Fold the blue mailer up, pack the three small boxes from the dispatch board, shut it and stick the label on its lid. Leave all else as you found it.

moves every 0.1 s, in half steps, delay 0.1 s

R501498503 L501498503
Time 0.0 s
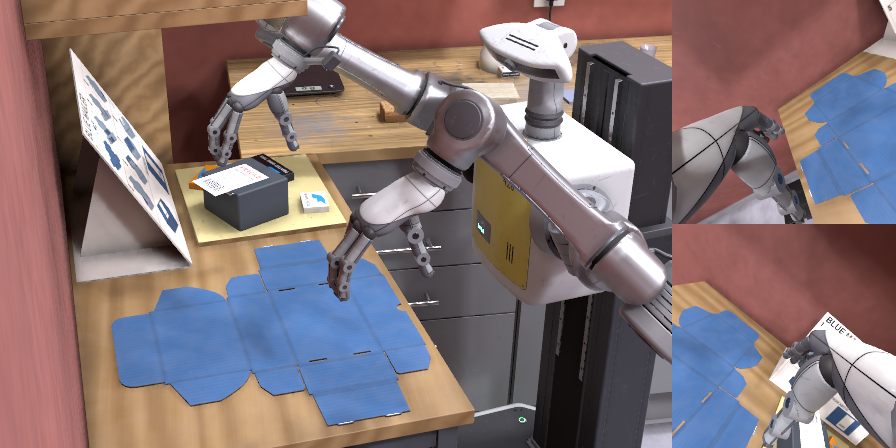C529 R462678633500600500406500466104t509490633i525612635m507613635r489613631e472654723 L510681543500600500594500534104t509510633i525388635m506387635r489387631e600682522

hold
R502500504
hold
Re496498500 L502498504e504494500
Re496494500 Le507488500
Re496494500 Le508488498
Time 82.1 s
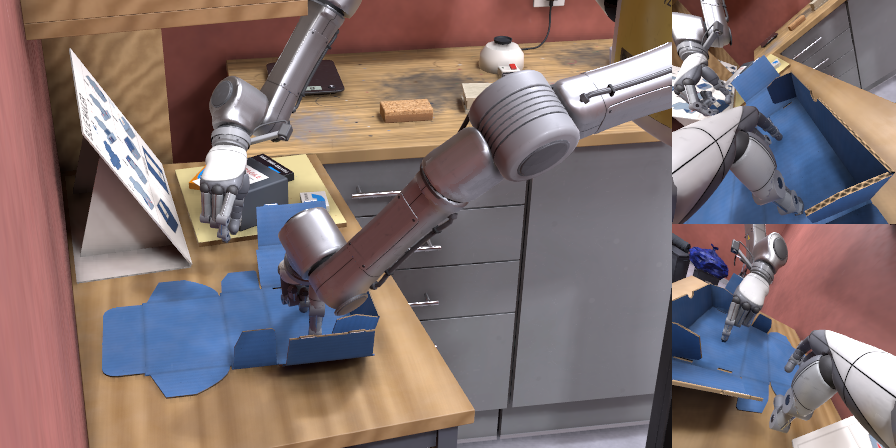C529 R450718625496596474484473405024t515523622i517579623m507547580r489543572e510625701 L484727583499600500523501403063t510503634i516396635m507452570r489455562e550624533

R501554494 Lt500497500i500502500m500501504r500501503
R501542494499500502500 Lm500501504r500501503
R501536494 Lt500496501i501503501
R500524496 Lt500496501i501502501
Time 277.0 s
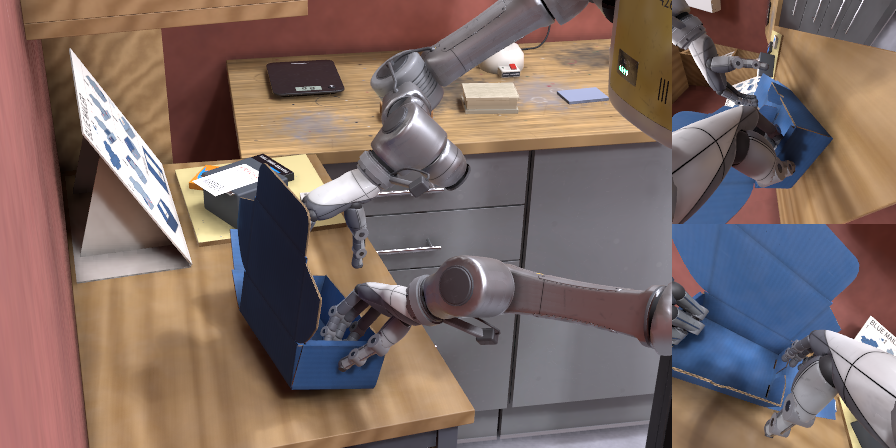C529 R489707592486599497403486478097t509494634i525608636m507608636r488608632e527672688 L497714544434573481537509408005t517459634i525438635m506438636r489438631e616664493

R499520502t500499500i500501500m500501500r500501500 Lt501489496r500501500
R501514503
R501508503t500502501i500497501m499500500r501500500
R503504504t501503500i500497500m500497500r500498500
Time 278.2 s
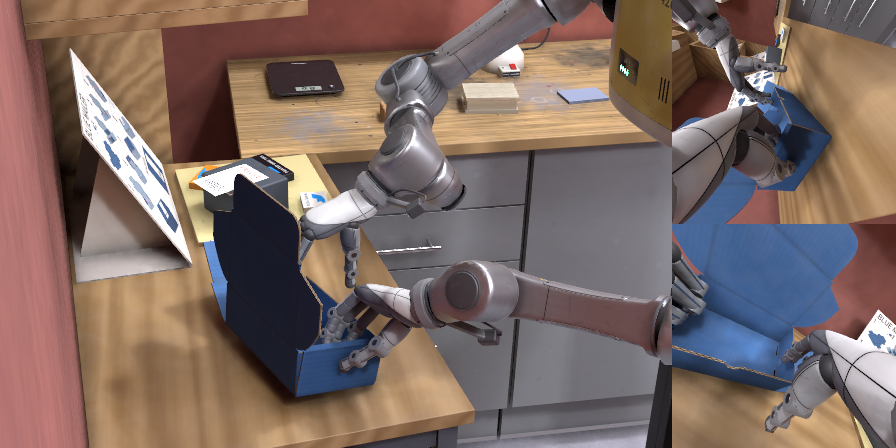C529 R488714592485599496404484478087t511505636i525602637m507614634r489604631e528674689 L497715544434572480541512409005t517459634i525438635m506438636r489437632e617666494

R504514505t498501500i500499500m499491501
Rt498499500i499500500
R504504502t498497499i500502500m500497501r500498500
Rt498497499m500497501
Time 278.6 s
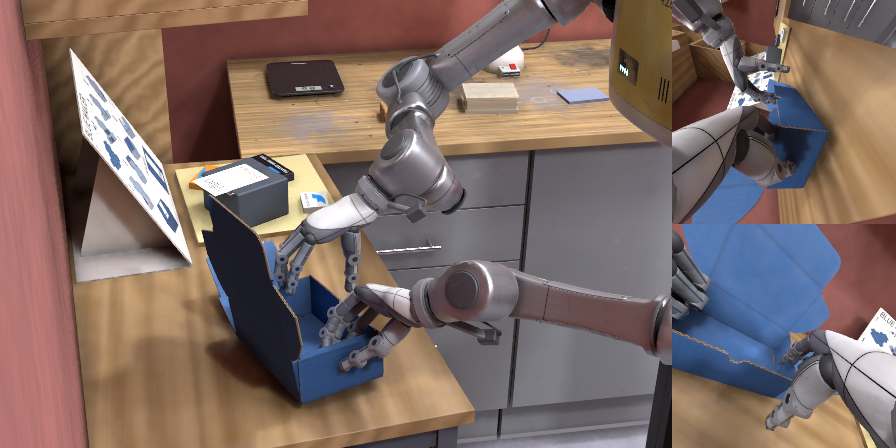C529 R488715593485599496404485478085t511504636i524601637m507609635r489604631e528674689 L497715544434573480540512409005t517459634i525439634m506438636r489436632e617666494

Rt499498499
Rt499499500
Rt499499500
Rt499500500
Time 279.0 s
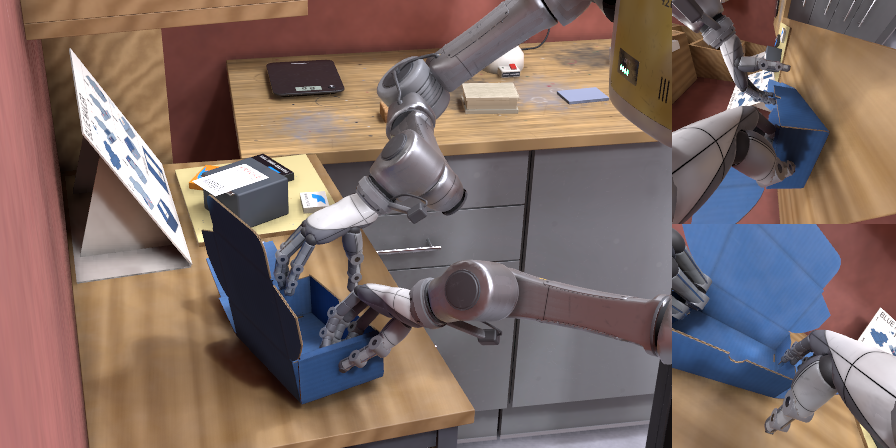C529 R489715592485599497404485478090t510500636i525603637m507610635r489603631e528675689 L497715544434573480540512409005t517459634i525439634m506438636r489436632e617666494

Rt499500500
Rt499500500
Rt499500500
Rt499501500
Rt499501500 Lt502489496i499504499r500505498
Rt499500500
Rt499500500
Rt499500500
Rt499500500
Rt499500500
Rt499500500
Rt499500500
Rt499500500
Rt499500500
Rt499500500
Rt499500500
Rt499500500
Rt499500500
Rt499500500
Rt499500500
Rt499500500
Rt499500500
Rt499500500
Rt499500500
Rt499500500
Rt499500500
Rt499500500
Rt499500500
Rt499500500
Rt499500500
Rt499500500
Rt499500500
Rt499500500
Rt499500500
Rt499500500
Rt499500500
Rt499500500
Rt499500500
Rt499500500
Rt499500500
Rt499500500
Rt499500500
Rt499500500
Rt499500500
Rt499500500
Rt499500500
Rt499500500
Rt499500500
Rt499500500
Rt499500500
Rt499500500
Rt499500500
Rt499500500
Rt499500500
Rt499500500
Rt499500500
Rt499500500
Rt499500500
Rt499500500
Rt499500500
Rt499500500
Rt499500500
Rt499500500
Rt499500500
Rt499500500
Rt499500500
Rt499500500
Rt499500500
Rt499500500
Rt499500500
Rt499500500
Rt499500500
Rt499500500
Rt499500500
Rt499500500
Rt499500500
Rt499500500
Rt499500500
Rt499500500
Rt499500500
Rt499500500
Rt499500500
Rt499500500
Rt499500500
Rt499500500
Rt499500500
Rt499500500
Rt499500500
Rt499500500
Rt499500500
Rt499500500
Rt499500500
Rt499500500 Lt503489497i499503499
Rt499500500 Lt503489497
Rt499500500 Lt503489497
Rt499500500 Lt503489496
Rt499500500
Rt499500500
Rt499500500
Rt499500500
Rt499500500
Rt499500500
Rt499500500
Rt499500500
Rt499500500
Rt499500500
Rt499500500
Rt499500500
Rt499500500
Rt499500500
Rt499500500
Rt499500500
Rt499500500
Rt499500500
Rt499500500
Rt499500500
Rt499500500
Rt499500500
Rt499500500
Rt499500500
Rt499500500
Rt499500500
R501494503t499500500
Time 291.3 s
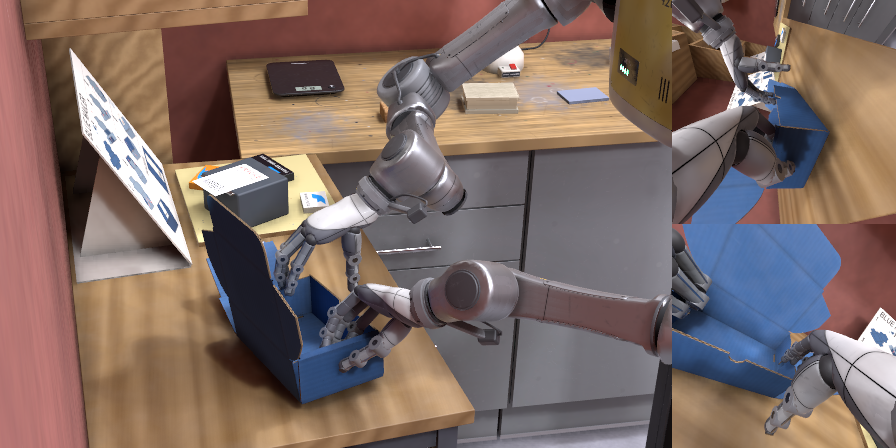C529 R489715592485599497404485478090t510501636i525603637m507610635r489603631e528675689 L497715544434573480540512409005t517459633i524438635m506438636r489436632e617666494

R503482504t499500500
R504470502t499500500r500504500
R504466502t499502500i500499500r500506500
R504466502t499501500i500500499 L503500504498502499500
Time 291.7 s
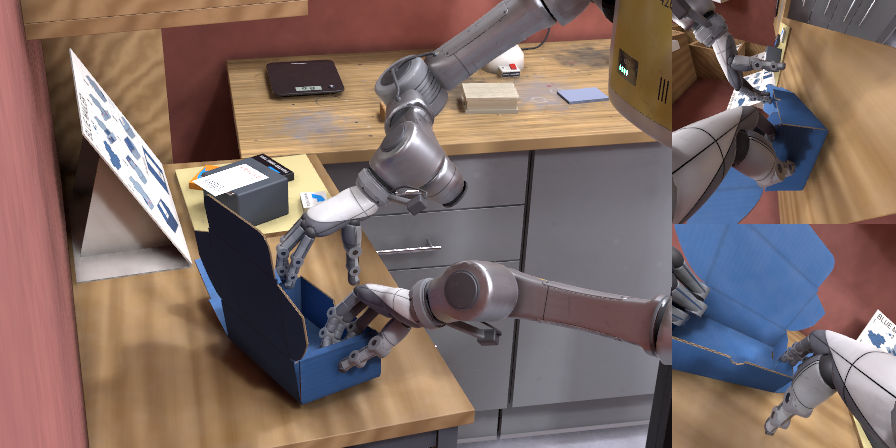C529 R489710592486599497403485478087t510501636i525603637m507606636r489606632e527673689 L497715544434572480540512409005t517459633i524437635m506438636r489438632e617666494

R504466502t499496499i500503500m500502500r500503500 L502504505496508495500
R504466502t498490498i500509499m500505500r500505500e488482493 L500506504493512492500
R504468502t498489497i500508498m500506499 L502508501491512491500t503490497i500506498
R504474502 L502508501492512489500
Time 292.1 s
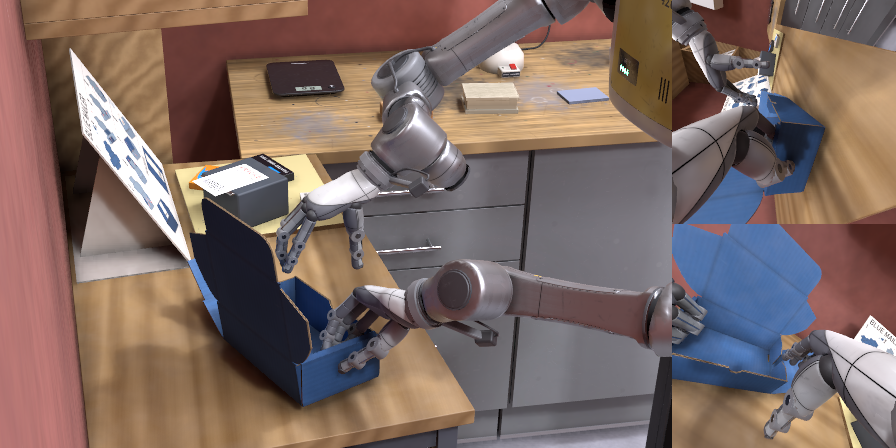C529 R489703592486599496403485478102t509492634i525609636m507612635r489613632e525670688 L497717544437575481533505406004t517458633i524436635m506438635r489440631e612659491

L501508503493510487500
L499504502499508481500
L497500501505504473500
L496498500509502466500
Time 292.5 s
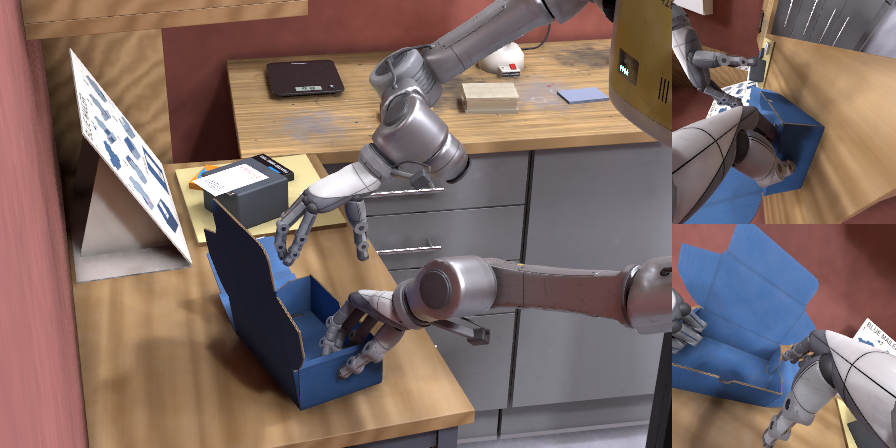C529 R490702592486599497403486478104t509490633i524608636m507613635r489613632e525670688 L497718544446582484529501404004t517458633i524436635m506439635r489441631e602646489

L497498501508500464500t503490497i499507498r500499500
L496498498508500464500
L496498500508500464500
R502498501 L496500503509500462500e442480532
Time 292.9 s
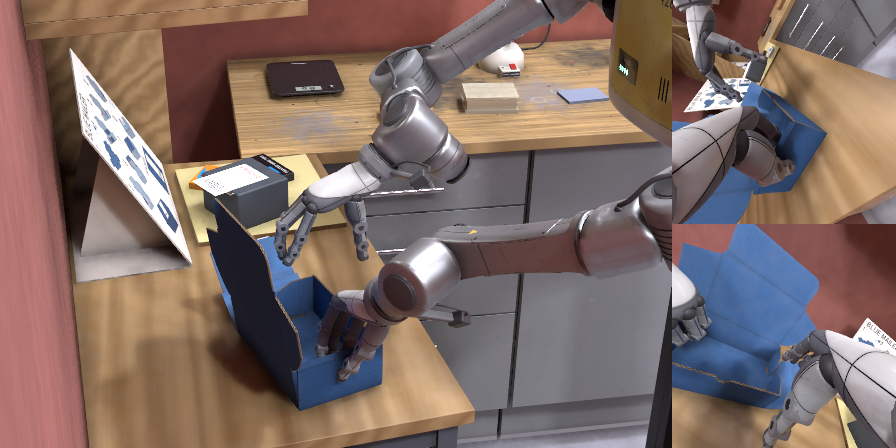C529 R490702592486599497403486478104t509490633i524608636m507613635r489613632e525670688 L496719543472595491529500404004t517458633i524436636m506438635r489440631e588630492

L496500503511500463500
L496500503510500465500
L496502503510500465500
L498502504508500473500
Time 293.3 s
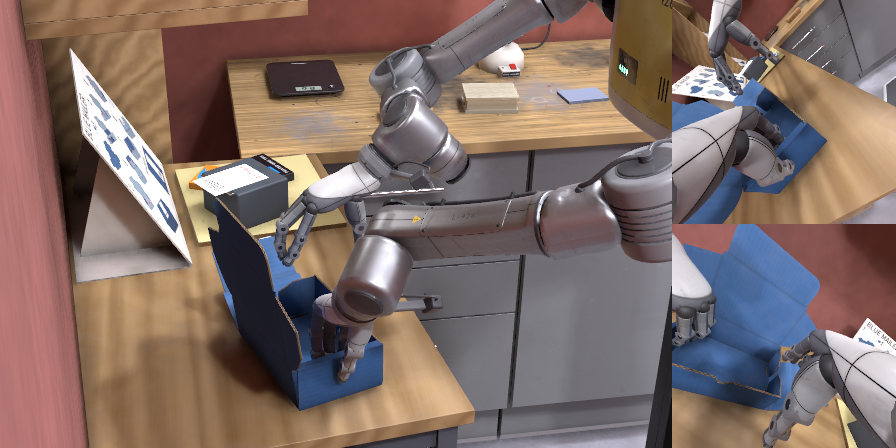C529 R490702592486599497403486478104t509490633i524608636m507613635r489613632e525670688 L496719543494600498529500404004t517458633i524436636m506439635r489440631e580631498

L500500504503500486500
hold
Lt502492497m500502499
Lt502493498m500502500
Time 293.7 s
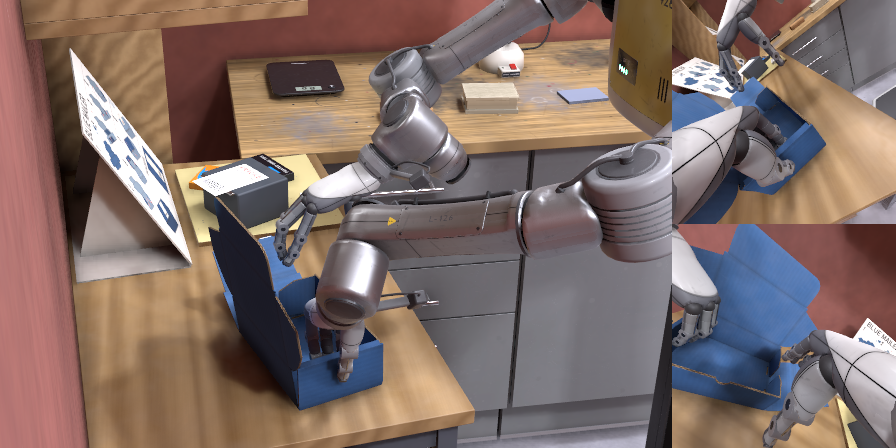C529 R490702592486599497403486478104t509490633i524608636m507613635r489613632e525670688 L496719543500600500529500404005t517458633i524436636m506439635r489440631e578632500

Lt502494498
R499500502 L503500504t502492497
R482506499500492500500 Lt502490497i499508497
R466512495500482500500
R455516494500478500500
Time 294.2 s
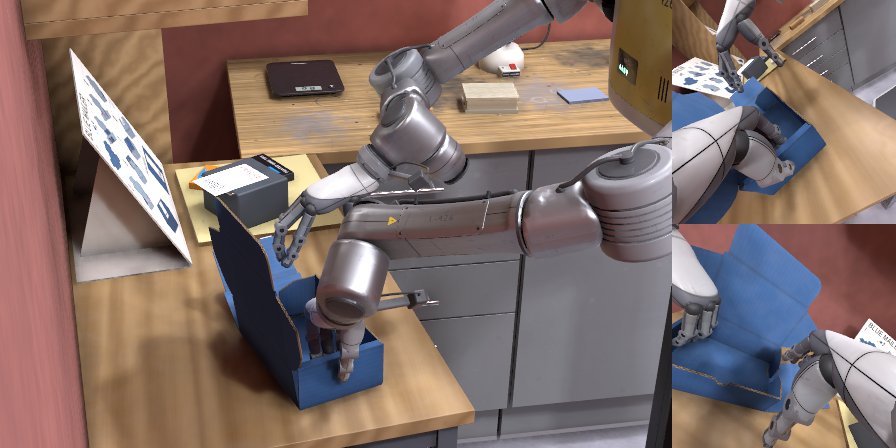C529 R486704591487599496405486472104t509490633i524608636m507613635r489613632e524668689 L496719543500600500529500404005t517458633i524436636m506439635r489440631e577632500

R454518493499478502500 Li500508497
R466520495497482501500
R480522498497490501500
R492522502499496502500e499500502
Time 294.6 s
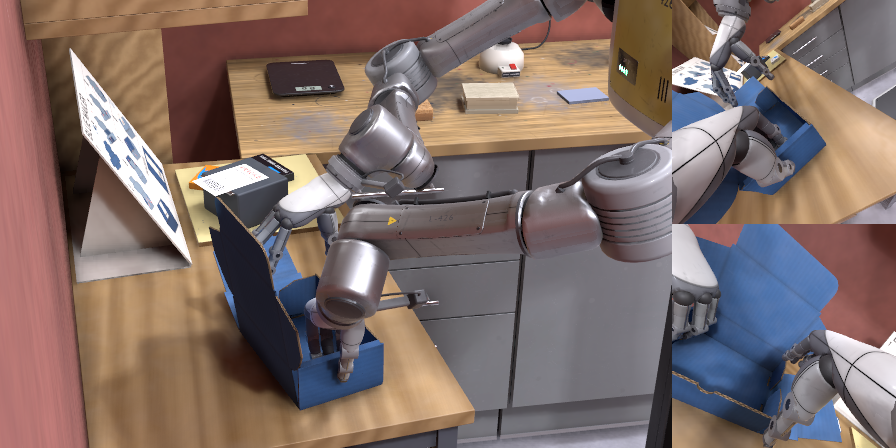C529 R478709590487599494409486461104t509490633i524608636m507613635r489613632e523667691 L496719543500600500529499404005t517458633i524436635m506439635r489440631e578632500

R499520502t500503501i500503499m500498500r500499500
R501512503r500498500
R501506503t501504500m500498500r500499500
R501504503t500503500i501500499m500497500r500497500
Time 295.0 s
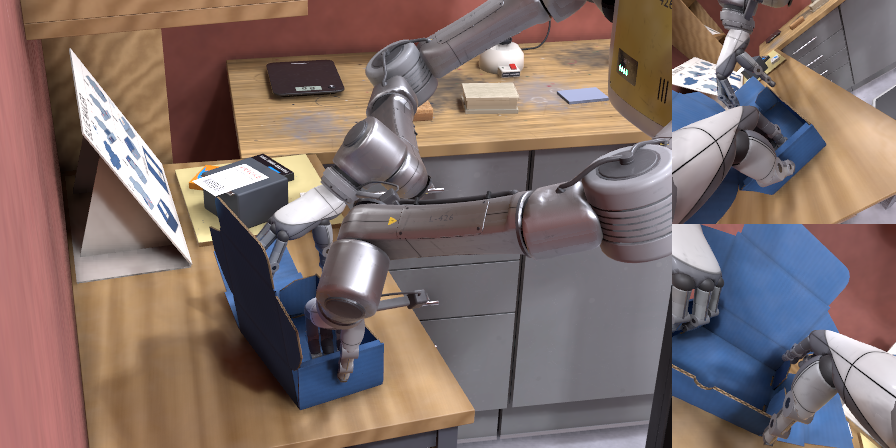C529 R478712590487599494410485460101t509492634i524607636m507611635r489611632e524668691 L496719544500600500529499404005t517458633i524436635m506439636r489440631e578632500

R501504503t500504501i500502500m500497501r500495500
R501502503t500501500i500505499r500499500
R501504503t501504500i500502499m500495501r500498500
R501508503t500498499m500495500r500496500
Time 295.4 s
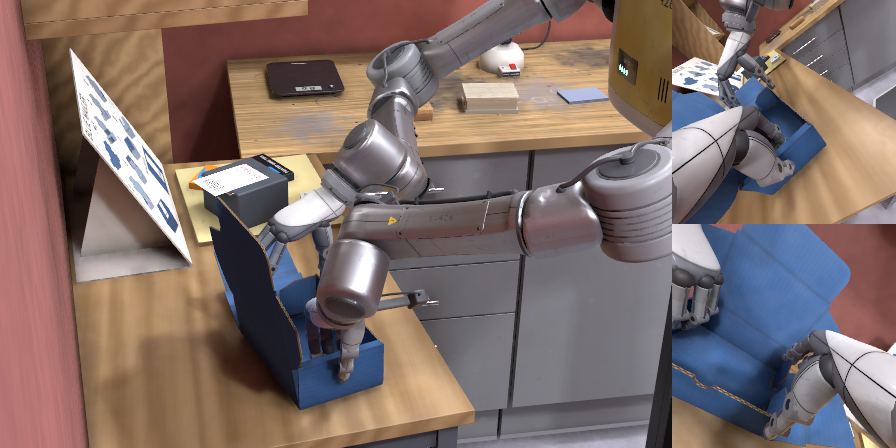C529 R478712590486599494410485460097t510496634i524608636m507609635r489608632e524668691 L496719544500600500529499404005t517458633i524436635m506439636r489440631e578632500

R504510502
R504512502m500494500
R503514504m500494501
R503518504
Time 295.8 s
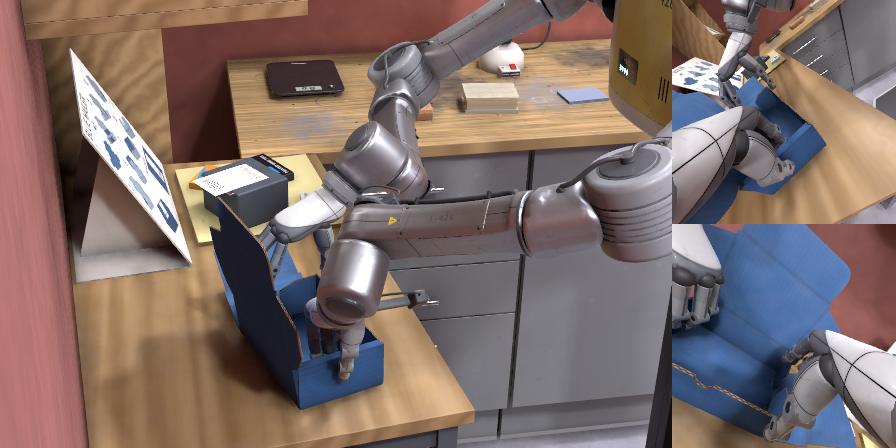C529 R478713590485599494410483460096t509494633i524603637m507609634r489604632e524669691 L496719544500600500529499404005t517458633i524436635m506439636r489440631e577632500

R504520505i501505498
Rt500505501i501508498m500496502
Rt500510502i500505499m500494502
Rt500514502i500501500m500493502
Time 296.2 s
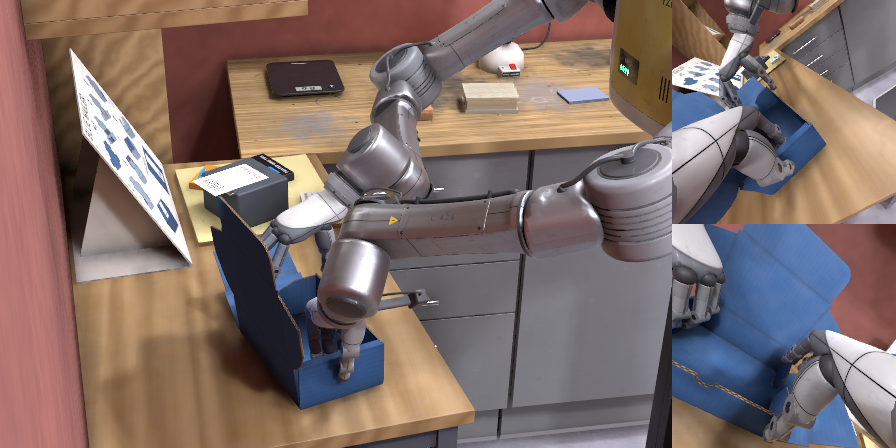C529 R478713590483598493410482460096t510497634i525608636m507610634r489604632e525669691 L496719544500600499529499404005t517458633i524436635m506439636r489440631e577632500

Rt500512502
Rt500511501
Rt500510501i500499500
R498516504502500492500t500509501
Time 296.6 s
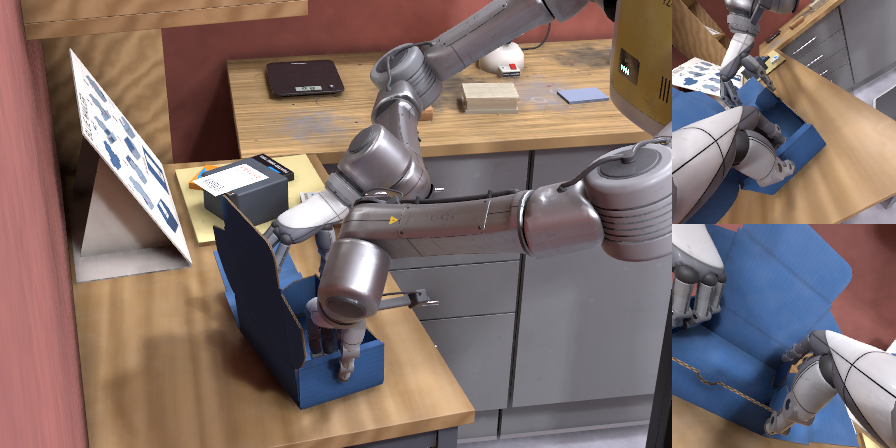C529 R478714590483598493410482460091t510500635i525604637m507610634r489604632e525669691 L496719544500600499529499404005t517458634i524436635m506439636r489440631e577632500

R498510504t500509501
R498502504t500509501m500493502
R497496501t499506501m500494502r500501500
R497490501t499499500i500507498m500497501r500503500
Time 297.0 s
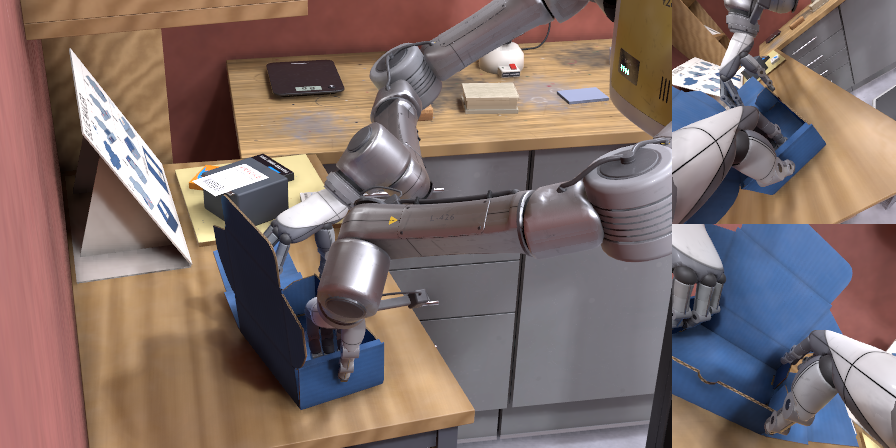C529 R478713590485599493410483460088t510501635i524601638m507609635r489604632e524669691 L496719544500600500529500404005t517458633i525436635m506439636r489440631e577632500

R497488501t499492499i500509498m500501501r500506500
R498488499
R496494498t499491498i501509498m500505500r500506500
R496498498
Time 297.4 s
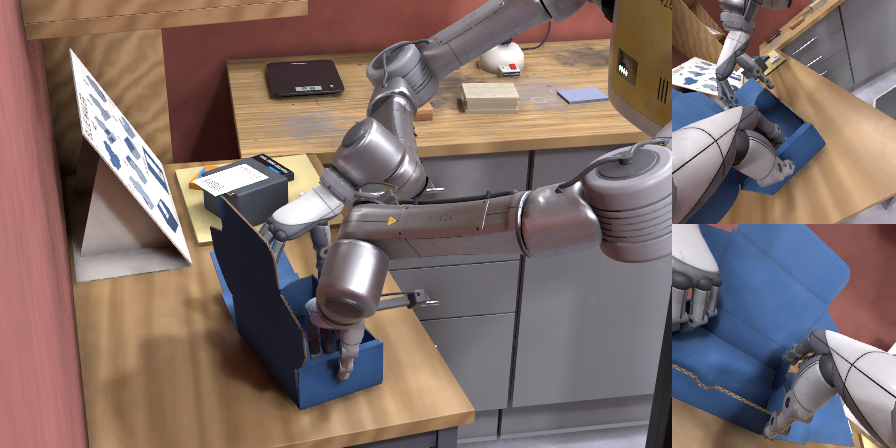C529 R477712589487599494410485460101t509492634i524609636m507611636r489611632e524668691 L496719544500600500529499404005t517458633i525436635m506439636r489440631e578632500

R498502499t500498499
R501506503t500501500i500499500m500499500r500499500
R503506504
R503504504t500502501i500497501
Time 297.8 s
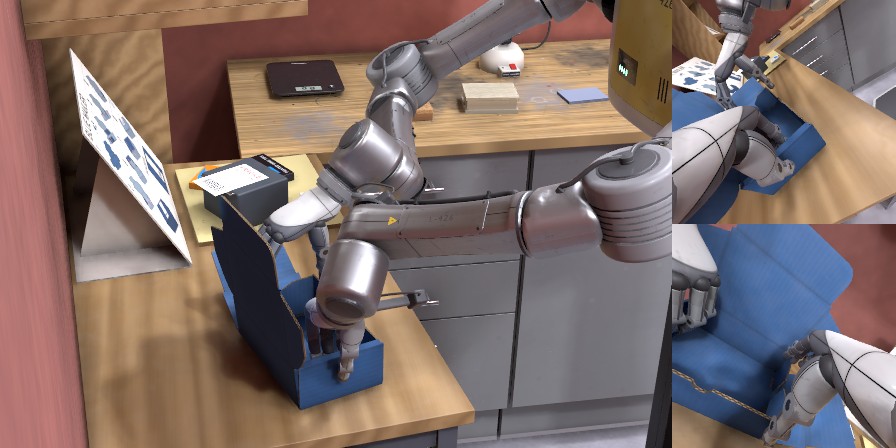C529 R476713589487599494410486460104t509491633i525611635m507612635r489612632e524668690 L496719544500600500529500404005t517458633i525436635m506439636r489440631e578632500

R504506502m500497500r500498500
R505508503t500503500i500498500m500498500r500500499
R504508505t500502500i500499500m500499500r500497500
R504510505t500504501i500498501m500497501
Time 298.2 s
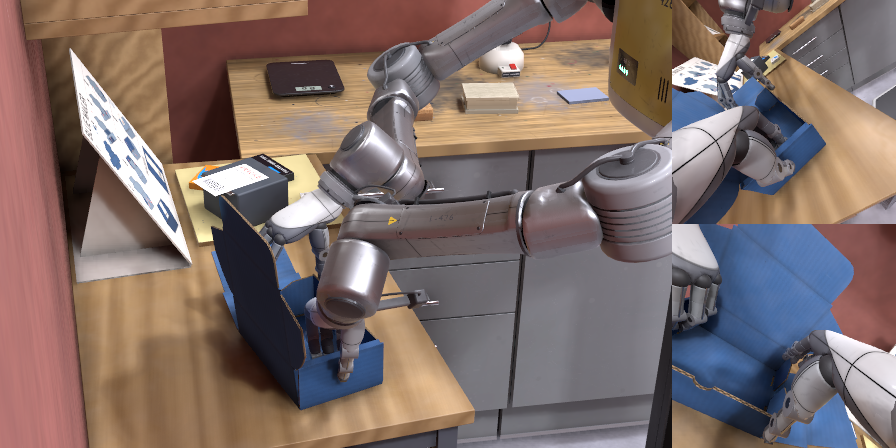C529 R477713589486599494410484460100t509494634i525608636m507613634r489611631e524669691 L496719544500600500529499404005t517458633i525436635m506439636r489440631e578632500

R504512505t500509502i500495501m500494501r500498500
R504514505t500512502i500493501m500492502 Lt503491497i499510497
R504518505t500510501r500495500
R504520505t499508501
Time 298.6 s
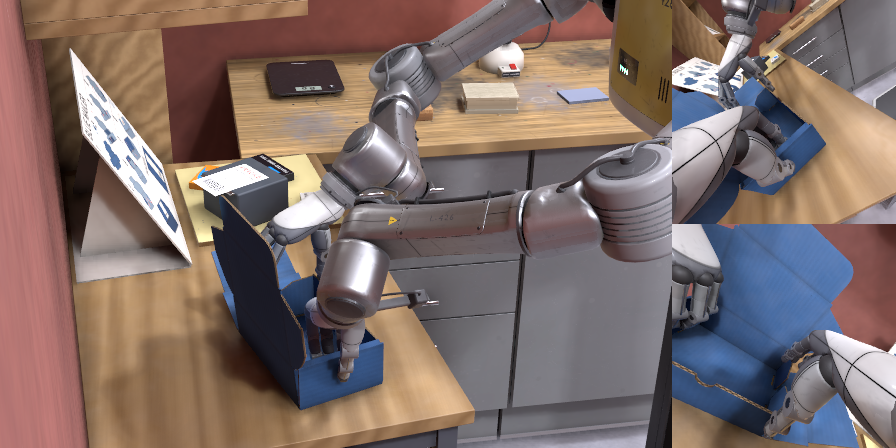C529 R477714590485599493410483460094t510499635i525602637m507615634r489608631e525670691 L496719544500600499529499404005t517458633i525436636m506439636r489440631e577632500

Rt499508501
Rt499507501
R501518503t499507501
Rt499507501
Rt499507501 Lt503492497i499508497
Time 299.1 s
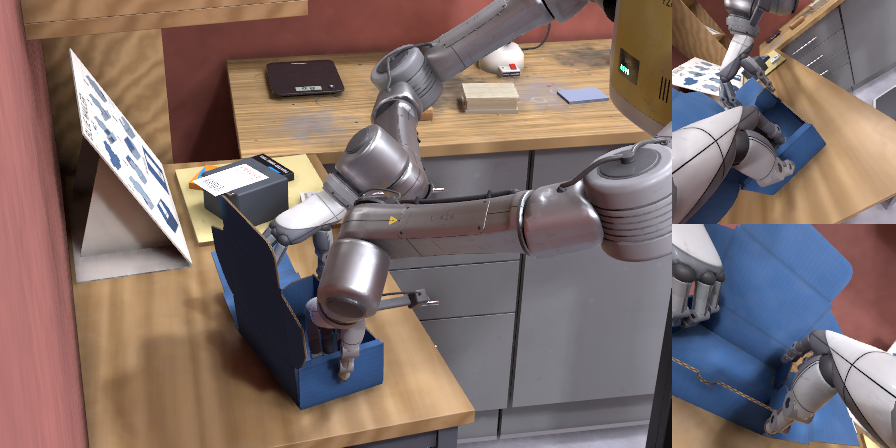C529 R477714590484598493410482460093t510500635i525601637m507616634r489604631e525670691 L496719544500600500529499404005t517458633i525436636m506439636r489440631e577632500

Rt499507501 L500500504490502497500
Rt499507501 L498500508479504493500t502494498i499506498e468472521
R501518503t499507501 L499498511471504491500t501497499i500503499m500501499
Rt499507501 L497498510469504490500t500499500i500499500m500499500r500499500
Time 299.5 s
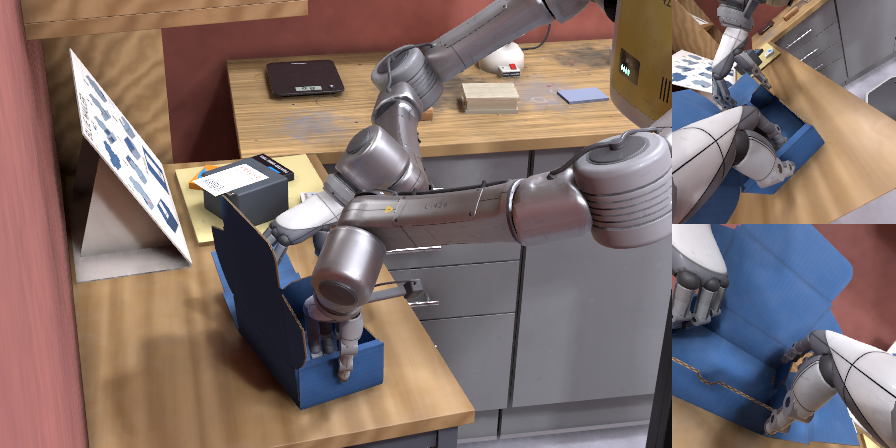C529 R477714590483598493410482460093t510500635i525601637m507616634r489604631e525670691 L496719544505599484527483405006t517460634i524436635m506439635r489440631e573627503

Rt499507501 L497498510468504492500t500500499i500498500m500498500
Rt499507501 L498498508470504493500t500498499i500499500
Rt499507501 L496496507473506495500t500499499r500499500
Rt499507500 L495492504480512496500t500499500i500499500m500498500r500498500
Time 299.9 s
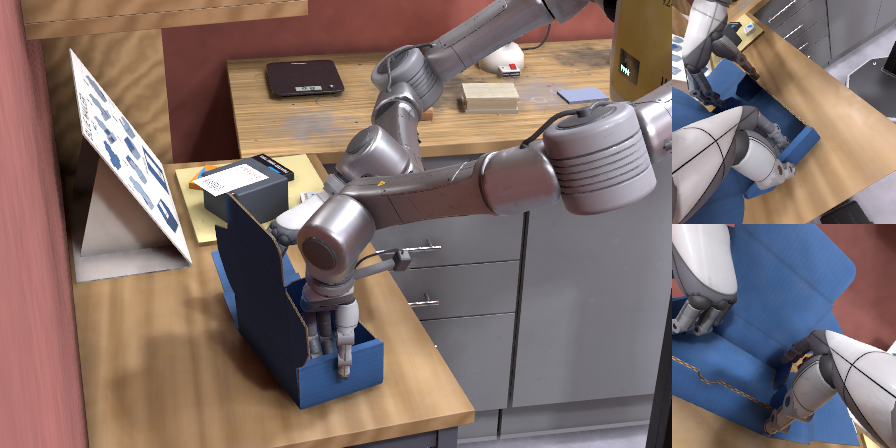C529 R478714590483598493410482460091t510500635i525601637m507613634r489604631e525670691 L496719545509593466523464409010t517462634i525434636m506437635r489439631e566622509

Rt499507500m500493502 L495488504486516497500t499504500i500495500m500494500r500493500
Rt499506500 L495486502488518498500t500501500i500498500m500497500r500497500
Rt499504500r500499500 L496488500487518500500t499504500i500496500m500496500r500495500
Rt499502500i500501499 L497488501487516500500t499505500m500497500r500496501
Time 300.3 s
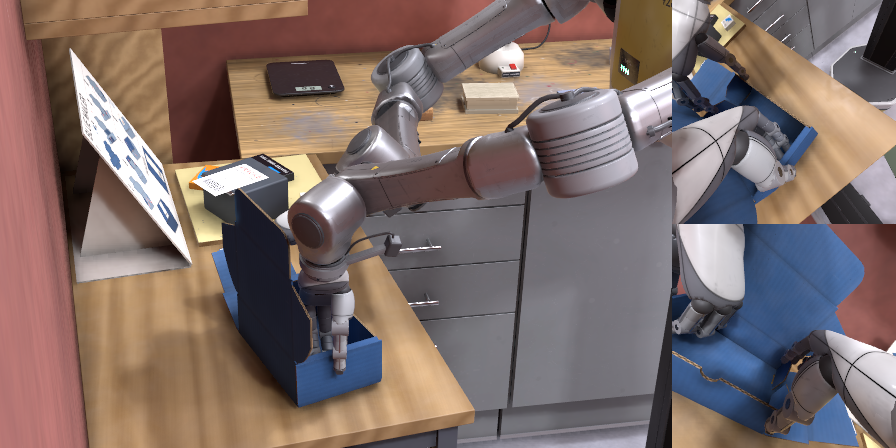C529 R478714590483598493410482460089t510500635i525601637m506611634r489603631e525670691 L495716544504589454510454412020t516467634i525428636m506432635r489432631e563620513

Rt499500500i500502499m500496501r500499500 L495488502485514499500t499505500i500498499e480486524
Rt499499500i500503500 L492488502483514498500e478484529
Ri500502500r500498500 L492490502480512498500t500499500i500501499
Rt500499500 L494492503480512498500i501500500r500501500
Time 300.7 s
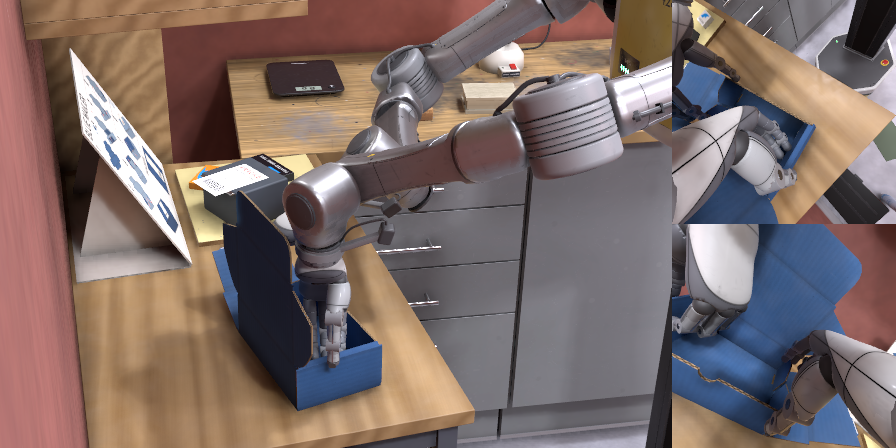C529 R477714590483598493410482460093t510498635i525604636m506610633r489602631e525670691 L493714544501583444502444417026t515470634i525426635m506430635r489430632e559617517

Ri500500499 L496494503484518500500t500494499i500503500m500502500r500504500
Rt500499499i500501499 L497496501485526503500t501493498i500504499m500502499
L499496502486532504500t500492498i499506499m500502499r500498500
L499498502487534502500t500493498m500502499r500501500
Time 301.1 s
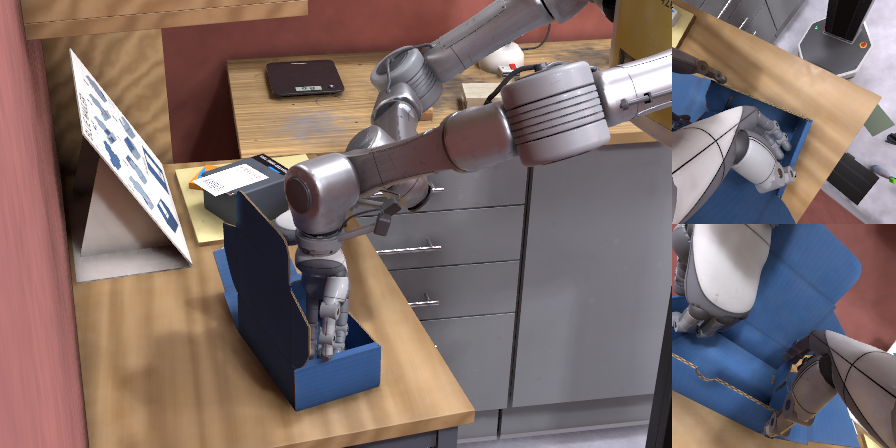C529 R477714590484598493410482460094t510497634i525605635m506610633r489601631e525670691 L492712545489576436488435425018t516464633i525428635m506432635r489433632e557615520

Rt500501500m500496502r500499500 L499500502488534501500t500498500i500503500m500501500
Ri500499500m500495502 L499502502489532503500t499499500r500498500
L499504502486524504500t499499500i500503499
L500508500484514505500t499507502i500501501m500497501e488500518
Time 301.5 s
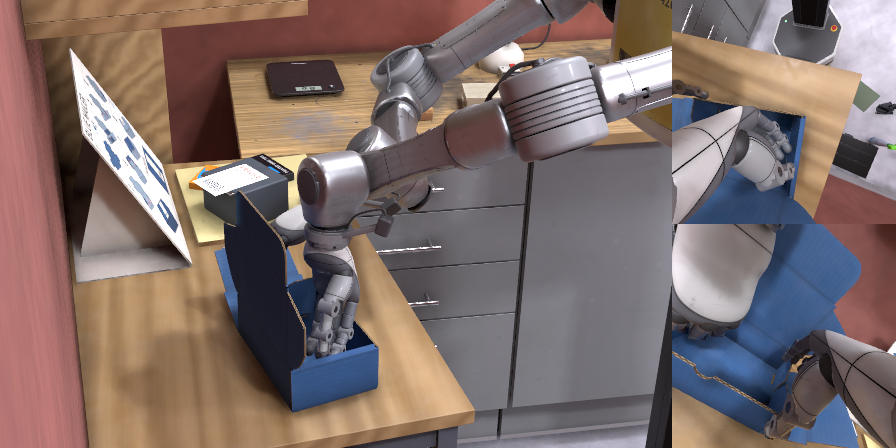C529 R477714590484598493410482460094t510497634i525604635m507611633r489600631e525670691 L491712545472570434474428436013t517461632i525430635m506433634r489431632e556614521

L500506500488508505500
L500502500
hold
Li501500500
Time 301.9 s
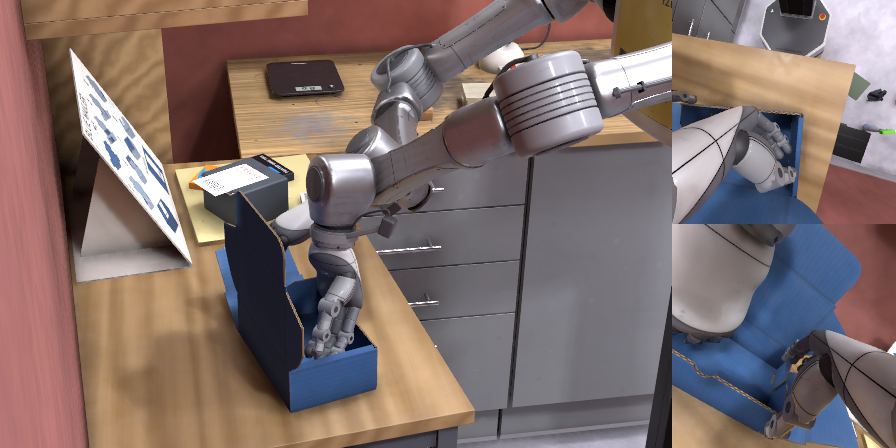C529 R477714590484598493410482460094t510497634i525604635m507611633r489600631e525670691 L490713545468565431473424440021t515468634i524431636m506430635r489430632e555614522

L501500498500498500500
L499500497501492498500t500503500i501497500m500498500r500498500
L500498496503486499500t500501500i500499499m501500500r500500499
L498498495505478498500t500503500i500495499m500497500r500497500
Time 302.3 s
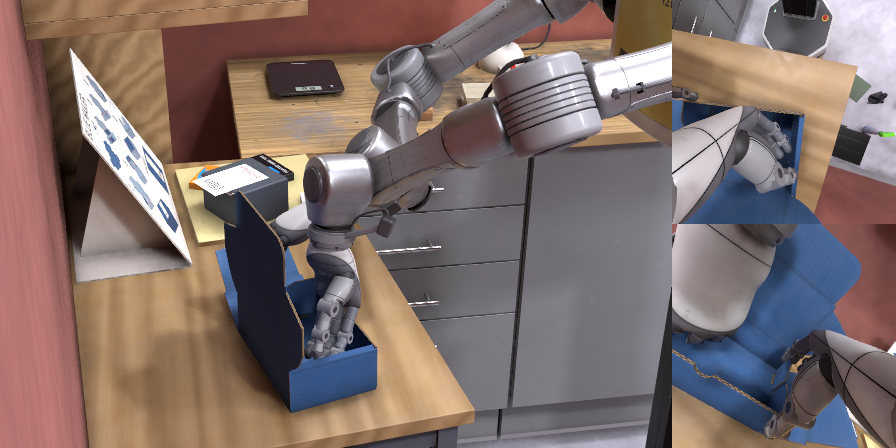C529 R477714590484598493410482460094t510497634i525604635m507611633r489600631e525670691 L490713544474567430478425437024t515470634i525429635m507429635r489429631e555614523

L496498491508474498500t500500499i500498500m500499500r500499500
L496500491509474496500t500502500i501496500m500497500r500497500
L496502491508476498500
L497506494503486499500
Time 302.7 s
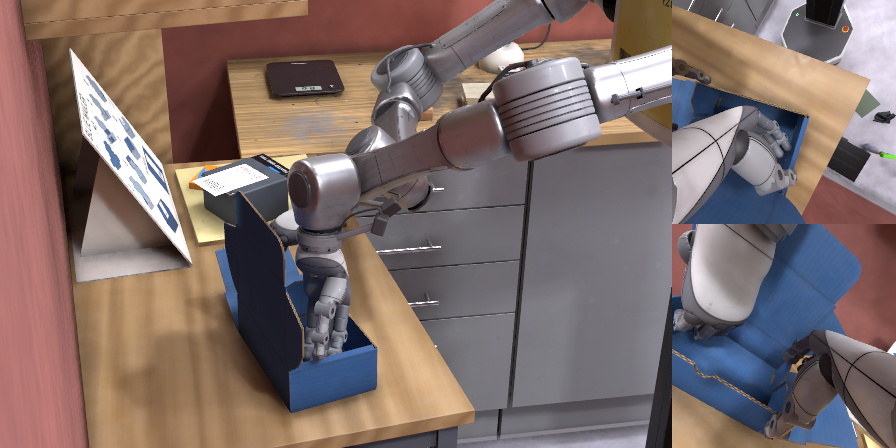C529 R477714590484598493410482460094t510497634i525604635m507611633r489600631e525670691 L490713543489571431489430430030t515472634i525425635m507426635r489426631e555616523

L499508497497498501500t500501500i500499500
L502510501
L503510499495504502500
L503506499497512501500i500501501
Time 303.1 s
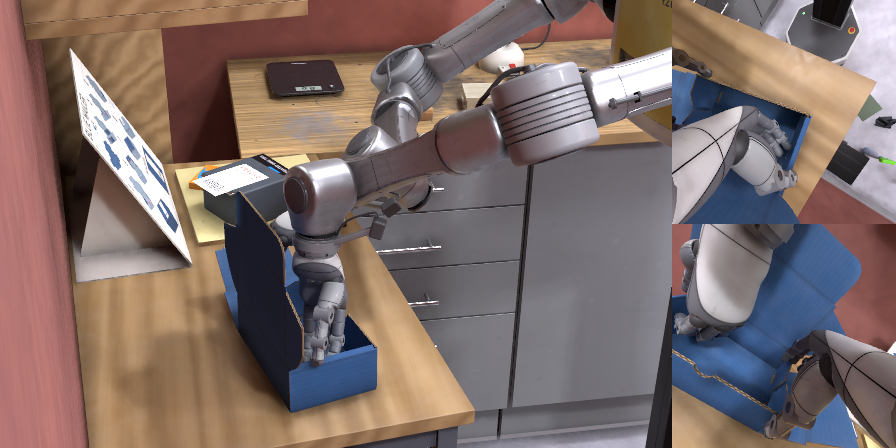C529 R477714590484598493410482460094t510497634i525604635m507611633r489600631e525670691 L490715543486569429487428432031t515473634i525424635m507426635r489426631e555617524

L503502499503520499500
L503500499506524497500e507496490
Re494492494 L503498499509526496500i500502500
L500496500509528496500t500498500
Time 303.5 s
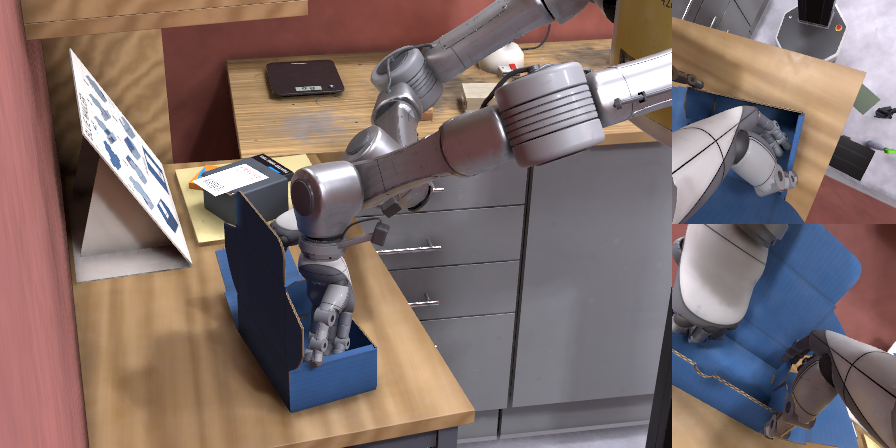C529 R477714590484598493410482460094t510497634i525604635m507611633r489600631e525670691 L490715543477572435476431432032t514474634i525425636m507426635r489426631e556616521

L500496500509528496500
L502498501506518497500i499502499
Lt501496499
Li500502499
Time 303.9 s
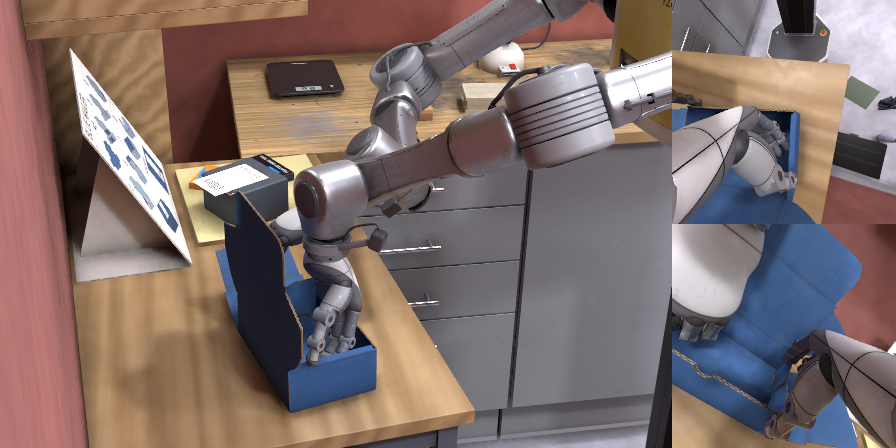C529 R477714590484598493410482460094t510497634i525604635m506611633r489600631e525669691 L490714543470576442465435433032t514475635i524426635m507426635r489426631e558616519

Lt501495499
L499500502
L499502502i500502500
L499506502t501494499
L499508502
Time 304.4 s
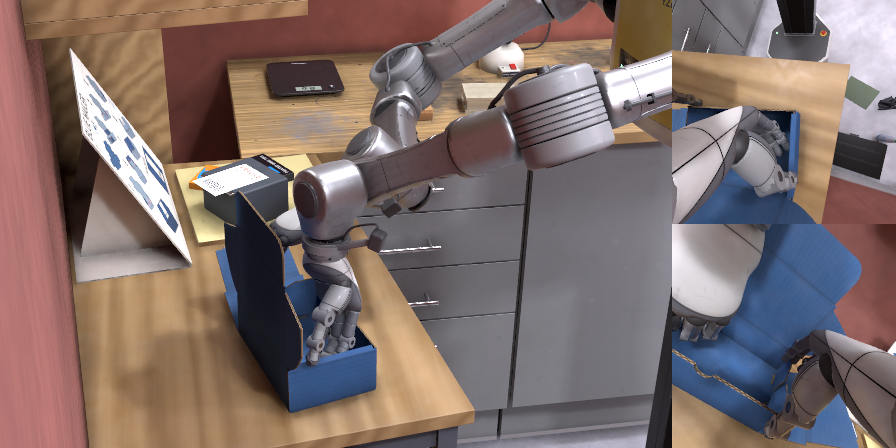C529 R477714590484598493410482460094t510497634i525604635m506611633r489600631e525669691 L490715543470576442465435433032t514474634i525426635m507426635r489426631e558616519

L499510502
L499512502t501492499
L499514502
L498516499t502490499
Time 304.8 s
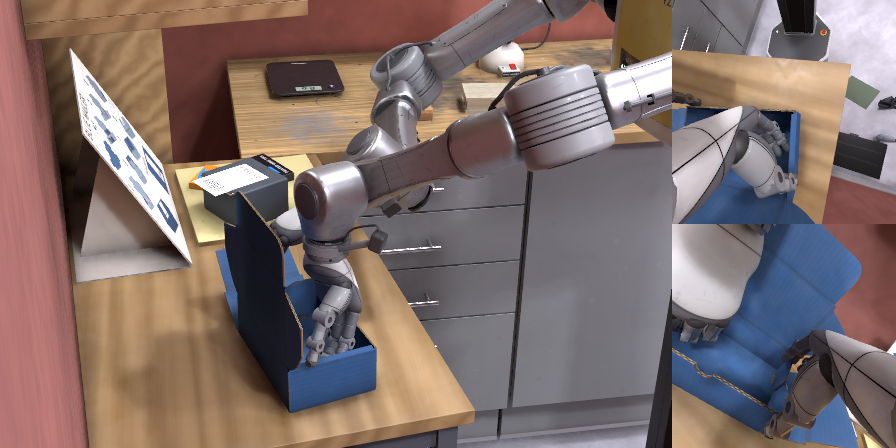C529 R478714590484598493410482460094t510497634i525604635m507611633r489600631e525669691 L490715543470575442466434433033t514477634i524428635m507426635r489426631e557616519

Rt500498500i500503500m500496502r500508500 L498516499t502488499i501499500
Rt500500501i500501500m500494502r500503500 L498518499t501492499i500501500m500501500r500502500
Rt500499500i500501500m500496502r500502500 L498522499t501489498i500503499m500502499r500506500
Ri500501500r500503500 Lt501488498r500506500
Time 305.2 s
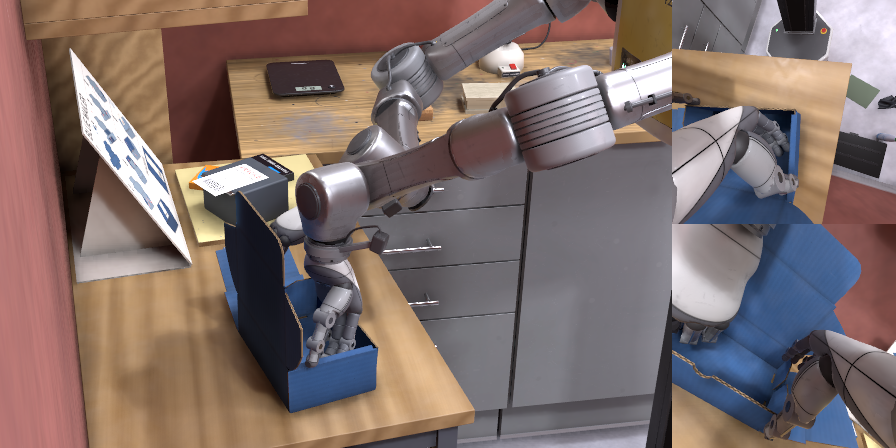C529 R478714590484598493410482460097t510496634i525605635m507612634r489604631e525669691 L490716543469575441466434433036t513481635i525429635m507427635r489428631e557617520

Rt500502500i500499500m500494502r500495500 Lt502486498
Rt500499500i500501500m500496502r500503500 Lt502486498
Rt500502500i500498500m500494502r500495500 Lt502486498
Lt502486498
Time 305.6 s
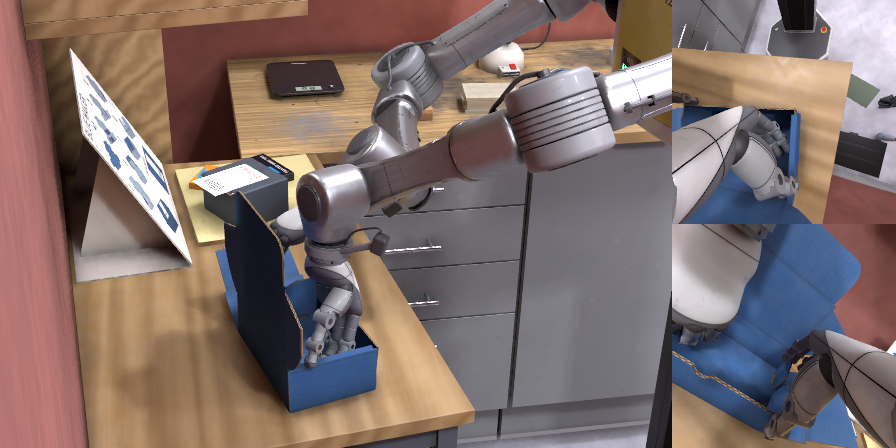C529 R478714590484598493410482460097t510495634i525606635m507612634r489605632e525669691 L490716543469575441467433433036t513481634i525430634m507428635r489432631e557617520

Ri500499500r500499500 L498512499t502486499
Rr500498500 L498506499t502486499
L496502498t502486499
Ri500499500 L498498499t501487498
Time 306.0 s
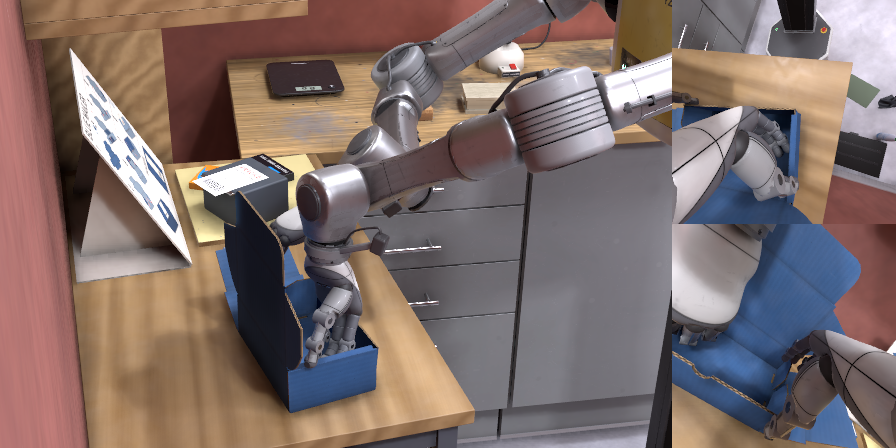C529 R478714590483598493410482460096t510496633i525605635m507611634r489600632e525669691 L490716543470575441466434433034t514479634i525430634m507428635r489432631e557617519

Rr500501500 L500496500t501488498
Rt500501500m500496502r500505500 L499494502501502498500t501489498
Rt500503501i500499500r500504500 L497494501497502501500t501490499
R502516501t500508502i500497501m500495502r500499500 L497498501494504503500t501492499
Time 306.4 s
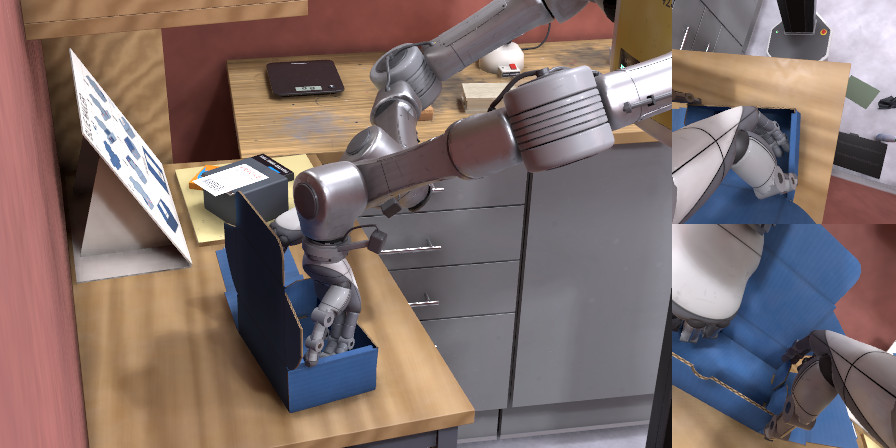C529 R477714590483598493410482460096t510495633i525604635m507610634r489603632e525669691 L489714543469575442466434433029t515474634i525429635m507428635r489432631e557616519

Rt500513502i500494501m500494502r500496500 L495502502494504503500t500494499
Rt500514501i500494501m500493502 L493502501494504503500t500495499
Rt500511501 L496502500495502502500t500495499
Rt500509500 Lt500495499i500502500m500501500r500501500
